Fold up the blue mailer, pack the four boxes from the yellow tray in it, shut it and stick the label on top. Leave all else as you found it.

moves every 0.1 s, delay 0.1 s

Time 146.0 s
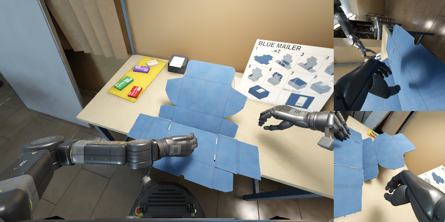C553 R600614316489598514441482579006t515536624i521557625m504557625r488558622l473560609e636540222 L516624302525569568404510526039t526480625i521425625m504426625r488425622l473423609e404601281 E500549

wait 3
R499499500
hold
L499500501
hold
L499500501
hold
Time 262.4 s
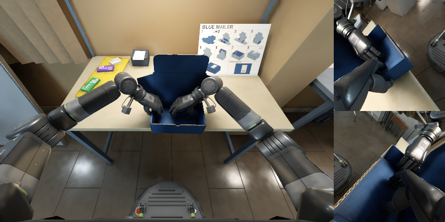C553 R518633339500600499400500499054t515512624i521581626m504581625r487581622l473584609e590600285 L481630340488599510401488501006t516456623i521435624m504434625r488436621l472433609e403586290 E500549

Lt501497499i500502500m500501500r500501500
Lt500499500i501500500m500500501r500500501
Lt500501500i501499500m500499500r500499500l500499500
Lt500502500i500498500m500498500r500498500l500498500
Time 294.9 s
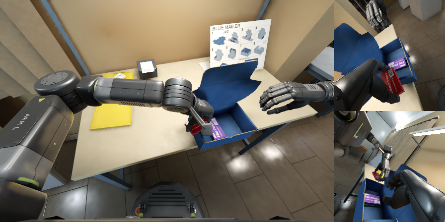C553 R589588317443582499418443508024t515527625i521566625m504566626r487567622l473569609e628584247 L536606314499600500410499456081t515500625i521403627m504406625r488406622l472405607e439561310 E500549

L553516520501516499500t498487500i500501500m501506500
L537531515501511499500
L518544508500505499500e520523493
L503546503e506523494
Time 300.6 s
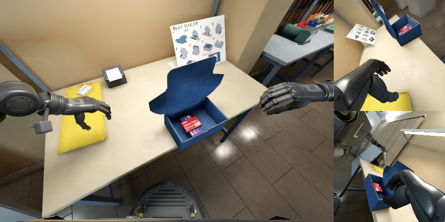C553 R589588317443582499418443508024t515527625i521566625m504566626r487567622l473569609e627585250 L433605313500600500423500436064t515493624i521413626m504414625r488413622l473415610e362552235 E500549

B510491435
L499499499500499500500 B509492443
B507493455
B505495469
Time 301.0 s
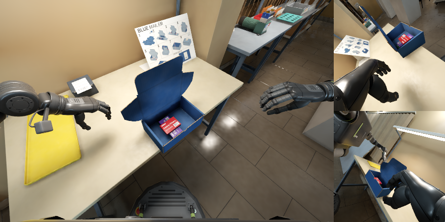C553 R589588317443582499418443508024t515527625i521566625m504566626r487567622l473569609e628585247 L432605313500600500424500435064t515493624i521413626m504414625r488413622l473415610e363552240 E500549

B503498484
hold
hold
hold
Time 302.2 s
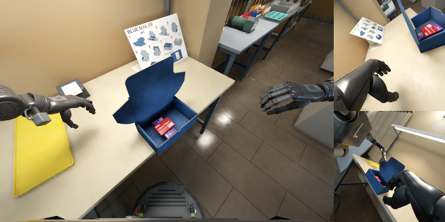C553 R589588317443582499418443508024t515527625i521566625m504566626r487567622l473569609e629585247 L414605318500600500458500409064t515493624i521413626m504414625r488413622l473415610e362551232 E500549

L458501511500468501500
L459501511500468501500
L460500511500468500500
L460500511500468500500
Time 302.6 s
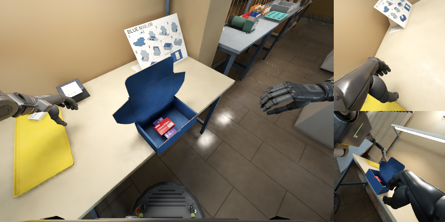C553 R589588317443582499418443508024t515527625i521566625m504566626r487567622l473569609e629585247 L398605322500600500500500400064t515493624i521413626m504414625r488413622l473415610e362550228 E500549

L460500511500468501500
L460500511500468501500
L459500511500468500500
L458501511500469500500
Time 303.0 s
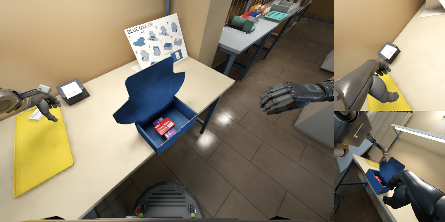C553 R589588317443582499418443508024t515527625i521566625m504566626r487567622l473569609e629585247 L381605326500600500543500410064t515493624i521413626m504414625r488413622l473415610e362550230 E500549

L457502513500469501500
L454503514500469501500
L450506517500469501500
L445509520500469500500e505506532
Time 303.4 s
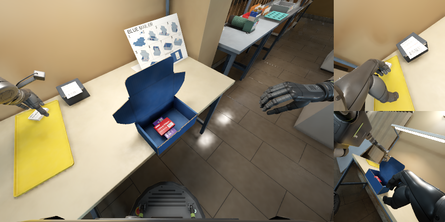C553 R589588317443582499418443508024t515527625i521566625m504566626r487567622l473569609e629585247 L364607331500600500577500436064t515493624i521413626m504414625r488413622l473415610e363552237 E500549

L443514523500470500500
L442518526500473501500
L447522526500477501500
L451521526500480501500
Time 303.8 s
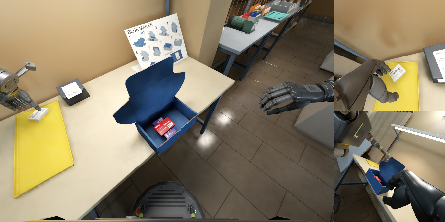C553 R589589317443582499418443508024t515527625i521566625m504566626r487567622l473569609e629585247 L341613340501600499596499471064t515493624i521413626m504414625r488413622l473415610e366556252 E500549

L463516519500485501500
L482508510
L495501503501498501500
hold
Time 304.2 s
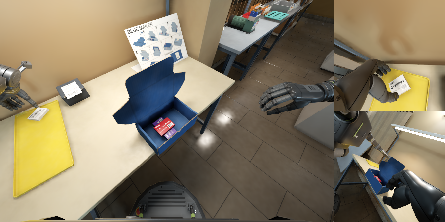C553 R589589317443582499418443508024t515527625i521566625m504566626r487567622l473569609e629585247 L329619346501600499599499488064t515493624i521413626m504414625r488413622l473415610e372560266 E500549

hold
hold
hold
L500519497m500499500l499496499
L499537495
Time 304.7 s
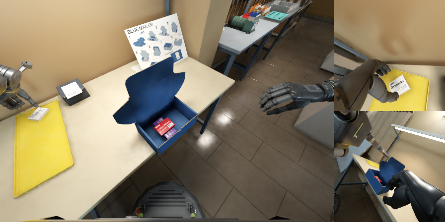C553 R589589317443582499418443508024t515527625i521566625m504566626r487567622l473569609e629585247 L329619347500600500599500488064t515493624i521413626m504414625r488413622l473415610e372560267 E500549

L499542495500501500500l499496499e503512503
L500531498l500498499
L500517499
L501506499
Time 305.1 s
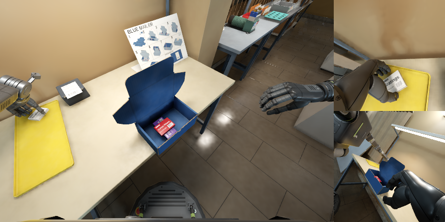C553 R589588317443582499418443508024t515527625i521566625m504566626r487567622l473569609e629585247 L329634345500600500599500487064t515493624i521413626m504413625r488413622l473412609e374565268 E500549

Ll499497499
Lt500497500i500502500m500503500r500503500l499498499
Lt500495500i500504500m500505500r500505500l499500499
Ll500501499
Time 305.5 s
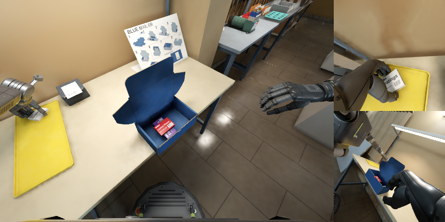C553 R589588317443582499418443508024t515527625i521566625m504566626r487567622l473569609e629585247 L328634345500600500599500487061t515491624i521415626m504415625r488415622l473415610e374565268 E500549

Lt500495500i500504500m500505500r500505500l499499499
Lt500496500i500504500m500505500r500505500
Lt500496500i500504500m500505500r500505500l499497498
Lt500501500i500505500m500505500r500505500l499492498
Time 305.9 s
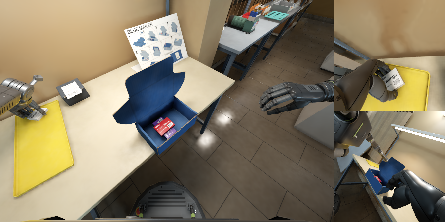C553 R589588317443582499418443508024t515527625i521566625m504566626r487567622l473569609e629585247 L328634345500600500599500487054t515487624i521418626m504419625r488420622l473417611e374565268 E500549

Lm500499500r499500500
Li500505500m500499500r500499500
Li500505500
Li500502500
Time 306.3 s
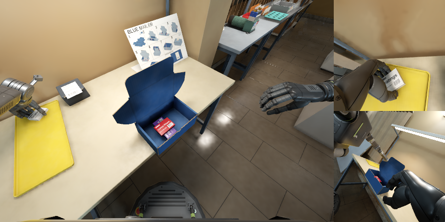C553 R589588317443582499418443508024t515527625i521566625m504566626r487567622l473569609e629585247 L328634345500600500599500487054t515489624i521420626m504420625r487421622l472410609e374565268 E500549

Lt500494500i500502500m500502500r500501500
Lt501488499i500505499m500503499
Lt501484498i500508499m500504499r500502500l500501500
Lm500504499
Lt500486498i500510499m500505499r500503500
Ll500501500
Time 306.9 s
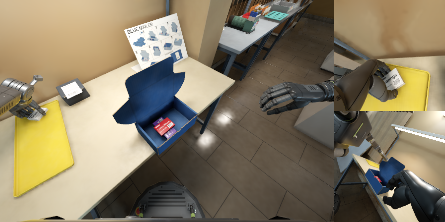C553 R589588317443582499418443508024t515527625i521566625m504566626r487567622l473569609e629585247 L328634345500600500599500487050t516486624i521421625m504421625r488422622l473411609e374565268 E500549

Ll500502501
hold
hold
L501479500r500503499l500499500
L504459498500501500500
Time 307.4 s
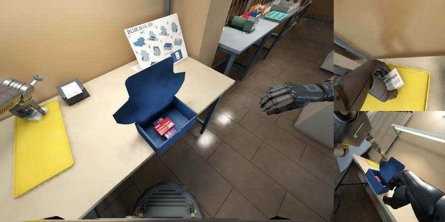C553 R589588317443582499418443508024t515527625i521566625m504566626r487567622l473569609e629585247 L328634345500600500599500487050t515486624i521421625m504421625r488422622l473412610e374565268 E500549

L517448491500507500500
L533454482500514500500
L548461475500520500500
L555468472500524500500
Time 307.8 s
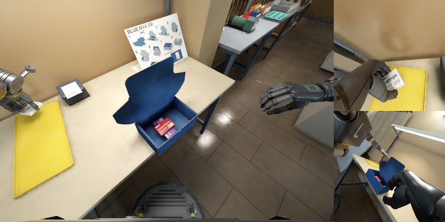C553 R589588317443582499418443508024t515527625i521566625m504566626r487567622l473569609e629585247 L337616341499600500597501475050t515486624i521422625m504422625r488422621l473412610e366557253 E500549

L557476475499528499500
L553483480499531499500
L547489486499533499500
L540493490500533499500
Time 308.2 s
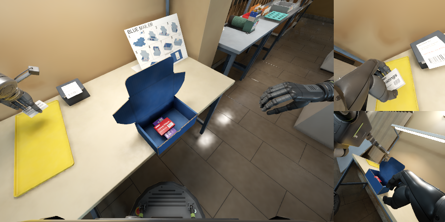C553 R589588317443582499418443508024t515527625i521566625m504566626r487567622l473569609e629585247 L356608333499600500584501445050t515486624i521422625m504422625r487422621l473412610e363553242 E500549

L536496492500533499500
L533498494500532499500
L531499496499532499500
L530499496499532499500
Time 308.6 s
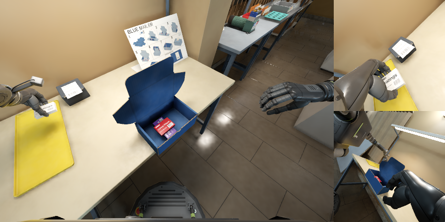C553 R589588317443582499418443508024t515527625i521566625m504566626r487567622l473569609e629585247 L373606330499600500547500412050t515486624i521422625m504422625r487422621l473412610e362550232 E500549

L529499496500533499500
L527499496501532500500
L527498497500532500500
L527498497500532500500
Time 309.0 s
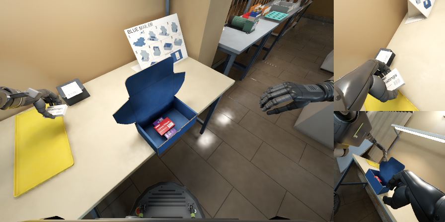C553 R589588317443582499418443508024t515527625i521566625m504566626r487567622l473569609e629585247 L383606328500600500509500400050t515486624i521422625m504422625r487422621l473412610e362550229 E500549

L527499497500533499500
L525500496500532499500
L525499497500533500500
L526499497500533500500
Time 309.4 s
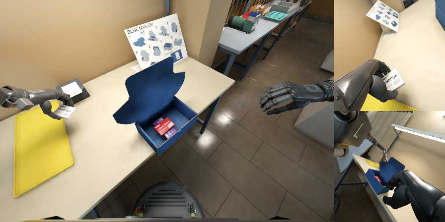C553 R589588317443582499418443508024t515527625i521566625m504566626r487567622l473569609e629585247 L393605327500600500466500406050t515486624i521422625m504422625r487422621l473412610e362550231 E500549

L527499497500533500500
L527499496500532500500
L528499496500532500500
L528498496500532500500e503503526
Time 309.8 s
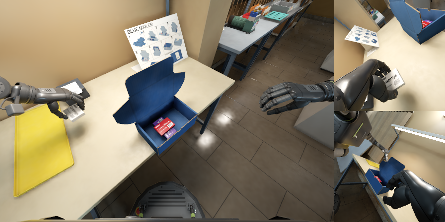C553 R589588317443582499418443508024t515527625i521566625m504566626r487567622l473569609e629585247 L404605326500600500429500430050t515486624i521422625m504422625r487422621l473412610e363552237 E500549

L529498496500533500500
L528498496500530500500
L519500497499520500500
L508499499
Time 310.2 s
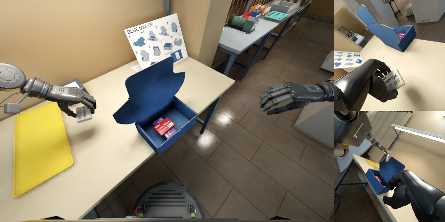C553 R589588317443582499418443508024t515527625i521566625m504566626r487567622l473569609e629585247 L415605324500600500406500467050t515486624i521422625m504422625r487422621l473412610e364554247 E500549

hold
hold
hold
B500498503
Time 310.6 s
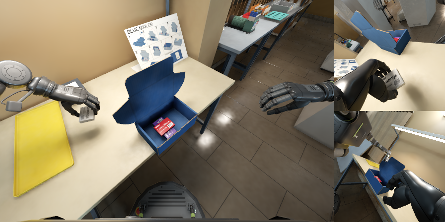C553 R589588317443582499418443508024t515527625i521566625m504566626r487567622l473569609e629585247 L417604324500600500403500474050t515486624i521422625m504422625r487422621l473412610e365554250 E500549

B500490511
Lt499485498m500504500r500502500l500498499 B500480524
B500469536
B501459548
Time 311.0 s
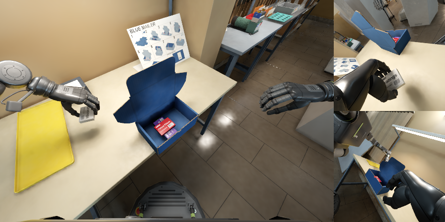C553 R590588317443582499418444508024t515527625i521566625m504566626r487567622l473569609e630585247 L418605324500600499403500474050t515486624i521422625m504422625r487422621l473412610e367554250 E500549

B501451557
B502445564
B503440570
B503438573
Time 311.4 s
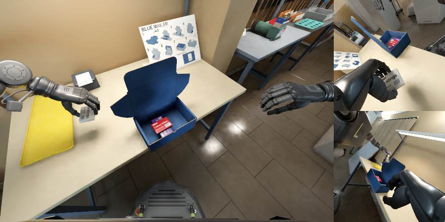C553 R590588317443582499418443508024t515527625i521566625m504566626r487567622l473569609e629585247 L418604324500600500403500474050t515486624i521422626m504422625r487422622l473413610e366554250 E500549

B503437575
B503437575
B503439571
B503444566
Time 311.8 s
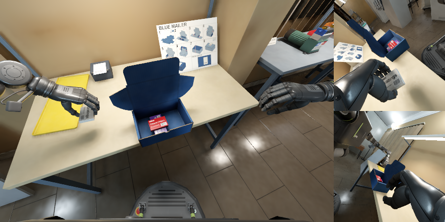C553 R589588317443582499418443508024t515527625i521566625m504566626r487567622l473569609e631585251 L417604324500600500404500474050t515486624i521422626m504422625r487422622l473413610e367554247 E500549

B502450559
B501458550
B501466539
B500476528
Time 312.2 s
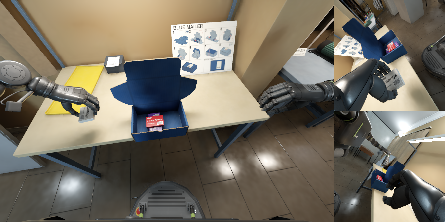C553 R589589317443582499418443508024t515527625i521566625m504566626r487567622l473569609e627585247 L417604324499600500403499474050t515486624i521422626m504422625r487422622l473413610e364554250 E500549

B500487515
hold
hold
hold
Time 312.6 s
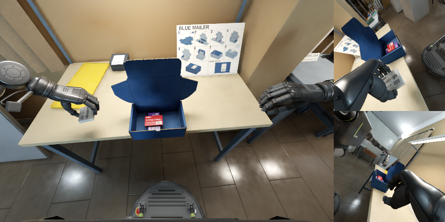C553 R588589317443582499418443508024t515527625i521566625m504566626r487567622l473569609e627585247 L416604324499600500403499474050t515486624i521422626m504422625r487422622l473413610e364554250 E500549

hold
hold
Lt501486498
hold
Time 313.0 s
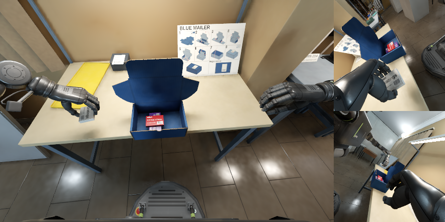C553 R589588317443582499418443508024t515527625i521566625m504566626r487567622l473569609e629585247 L417605324500600499404500474050t515486624i521422626m504422625r487422622l473413610e365554250 E500549

hold
R484505515500501503500 L527500502500502500500
R469511530501501506500 L555501505500504500500
R461515539501501508500 L572502507500506500500
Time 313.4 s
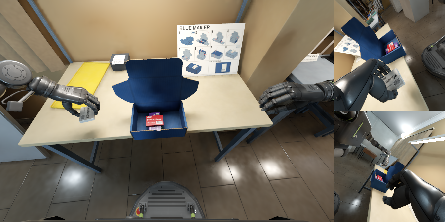C553 R588589319442581499419442508024t515527625i521566625m504566626r487567622l473569609e628586249 L420605324500600500403500474050t515486624i521422626m504422625r487422622l473413610e366555252 E500549

R461514540501502509500 L572502508500506500500e520506545
R460514539500502509500 L573501506500506499500e524504547
R461513538501502508500 L572500505501505499500
R461514538501503508500 L571500505501505499500
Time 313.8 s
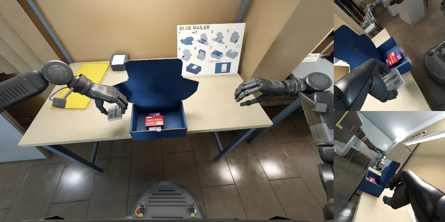C553 R569596336432573501427432510024t515527625i521566625m504566626r487567622l473569609e614597265 L452606327500600499401499483050t515486624i521422626m504422625r487422622l473413610e376558274 E500549

R461513538501503508500 L569502506501505500500
R460514537501502509500 L563510505500505500500e539507541
R460513537501502509500 L554521503500504499500e537510533
R459513534501501508500 L532534501501502499500e523516517
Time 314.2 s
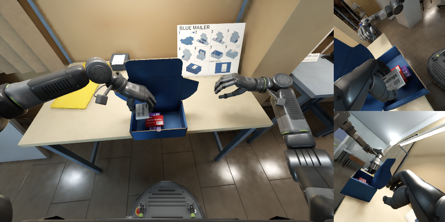C553 R553601351424564503436424511024t515527625i521566625m504566626r487567622l473569609e600601277 L479609330499600499400499490050t515486624i521422626m504422625r487422622l473413610e391561291 E500549

R458511530501499508500 L512542500501501499500e511520505
R457509519501493508500 L500537499
R459506509501489508500 L498524499
R473502502501491505500 L499510499
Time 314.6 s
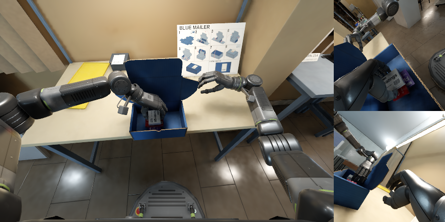C553 R538605361417556501444418509024t515527625i521566625m504566626r487567622l473569609e588600286 L485622330500600499400500492050t515486624i521422626m504422625r487422622l473412610e394566292 E500549

R489500499
hold
R501499499
hold
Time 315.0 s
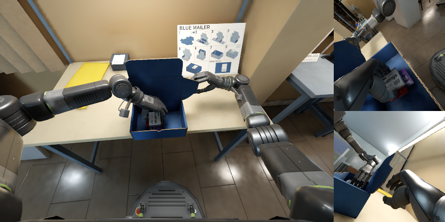C553 R531606362415553494447415504024t515527625i521566625m504566626r487567622l473569609e582598292 L485624331501600500400501492050t515487624i521422625m504422625r487422622l473412610e395568292 E500549

hold
R500498499
R500497498
R501498497
hold
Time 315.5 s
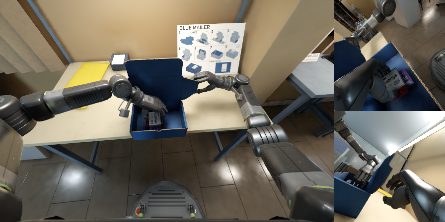C553 R531605362415553494447415504024t515527625i521566625m504566626r487567622l473569609e582598291 L485624331501600500400501492050t515487624i521422625m504422625r487423622l473412609e395568292 E500549

hold
hold
R501498485498502497500
R502498470496504493500e527523465
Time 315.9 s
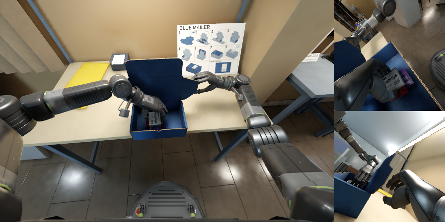C553 R532605361415553495447415504024t515527625i521566625m504566626r487567622l473569609e582598291 L485624331501600500400501492050t515487624i521422625m504422625r487423622l473412609e395568292 E500549

R500497463494507490500e535524455
R495495465492510489500
R489495469492513488500
R485495472493514488500i500502501
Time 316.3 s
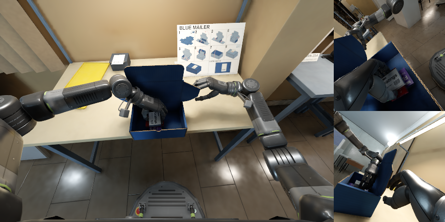C553 R532605348423564498437425518024t515527625i521564625m504566626r487567622l473569609e594607276 L485624330501600500400501492050t515487624i521422625m504422625r487423622l473411609e394568292 E500549

R481497475493515489500
R478498477494517490500i501504501
R475500480495518491500i501505501
R473501483497518491500i501505501
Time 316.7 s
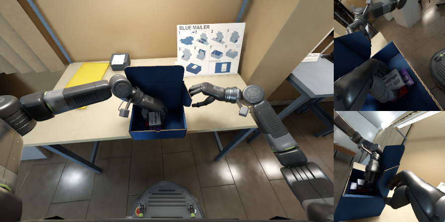C553 R525605339435575508432438539024t515527625i521565625m504566626r487567622l473569609e604607264 L485624331501600500400501492050t515487624i521422625m504422625r487423622l473411609e394568292 E500549

R472502486499519492500
R472501490501519493500
R473501494503519494500
R473501498505519493500i500499500m500502500
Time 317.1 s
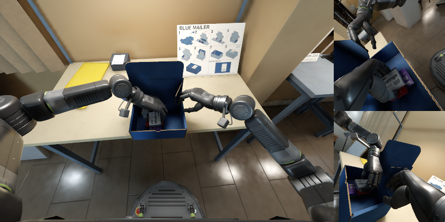C553 R516606335447582522439445557025t515527625i521569626m504564625r487567622l473569609e608606260 L485624331501600500400501492050t515487624i521422625m504422625r487423622l473411609e394568292 E500549

R473502503505520493500i500498499m500503500
R474501507506520493500
R475501513505518493500m500504501
R477499518504515494500
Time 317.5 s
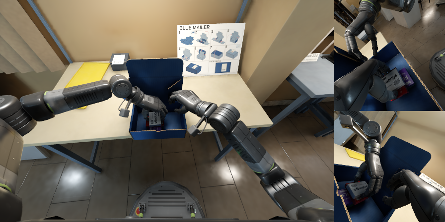C553 R505607337464584542452445568024t515527625i521567625m504565625r487567622l473569609e588620259 L485624331501600500400501492050t515487624i521422625m504422625r487422622l473411609e395568292 E500549

R484499516502510495500
R492499509
hold
Rm500499500
